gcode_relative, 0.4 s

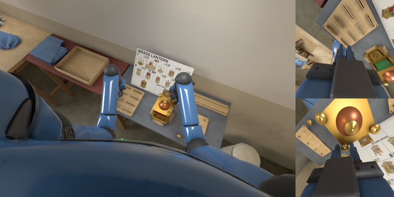R 489 -54 193, 0 0 -100, 58 82 0, 31. L 450 298 189, 0 0 -100, 42 -91 0, 13. Base. Camera 91 16 948, 43 12 -89, 26 -97 0

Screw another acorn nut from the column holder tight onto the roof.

T1 G91 G1 X-0.1 Y-0.1 Z0.4 A-0.1 B0.2 C33.1 S20.3
